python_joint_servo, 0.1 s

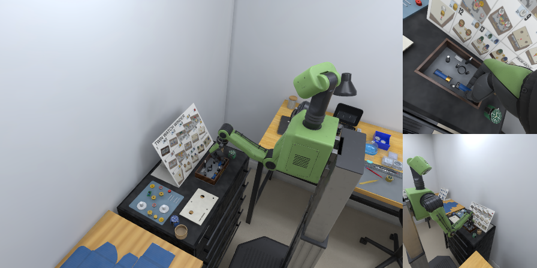R joints 12 0 102 -103 2, 452 -154 941, -43 2 -90, 90 -3 -43, 2, tips 15 34 124, 16 57 126, 7 45 63, -10 44 55. Torso joints 856. Base. Camera 65 936 2147, 32 -68 -66, -90 -44 2
arm.servo_j([0.214, 0.002, 1.775, -1.793, 0.041])
arm.gripper.move(0.002)
arm.move_thumb(0.015, 0.034, 0.124)
arm.move_index(0.016, 0.057, 0.126)
arm.move_middle(0.007, 0.045, 0.063)
arm.move_ring(-0.010, 0.044, 0.055)
torso.move(0.856)
base.move(0.000, 0.000, 0.000)

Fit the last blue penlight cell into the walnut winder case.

arm.servo_j([0.201, 0.006, 1.732, -1.737, 0.050])
arm.gripper.move(0.000)
arm.move_thumb(0.017, 0.045, 0.121)
arm.move_index(0.018, 0.045, 0.122)
